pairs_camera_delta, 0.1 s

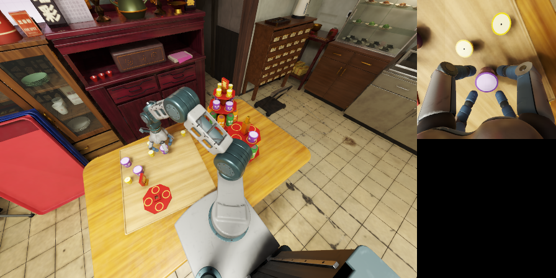R -288 49 904, 0 63 78, 82 -44 36, 66, tips 0 -42 157, 42 0 157, 0 43 158, -42 0 158. Base. Camera 1545, 0 -63 -78

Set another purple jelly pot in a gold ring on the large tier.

position x=+0 y=+6 z=+7 rotation rx=+0.1 ry=-0.1 rz=-0.1 grip=-3 thumb thumb_x=+0 thumb_y=-1 thumb_z=+0 index index_x=-1 index_y=+0 index_z=+0 middle middle_x=+0 middle_y=-1 middle_z=+0 ring ring_x=+1 ring_y=+0 ring_z=+0 | base forward=+0 left=+0 turn_left=+0.0
